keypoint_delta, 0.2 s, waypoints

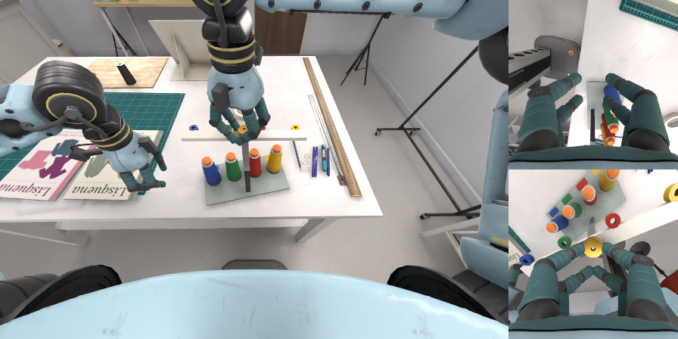R -28 250 246, 0 100 -1, 92 -1 -39, 20, tips 18 -18 130, 19 18 131, -19 6 127, -19 -6 127. L -247 362 211, 0 100 1, -22 0 97, 32, tips 19 24 131, 19 -24 131, -19 -24 131, -19 24 131. Base. Head 0 57. Camera 557, 0 84 54, 100 0 0

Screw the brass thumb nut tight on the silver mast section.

R492499507523501506476501495t500513495i500479492m500493497r500508497 L500500500499500505501500496i500500500m500501500r500500500 B500500500
